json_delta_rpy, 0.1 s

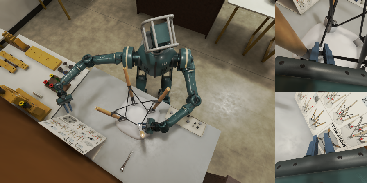R 470 -659 886, 70 29 -66, 66 -62 43, 18. L 530 -93 833, -11 -84 -54, -99 12 1, 14. Base. Camera 751 -20 2003, -40 -9 -91, -9 99 -6

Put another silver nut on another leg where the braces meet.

{"left": {"grip": 0.25}}
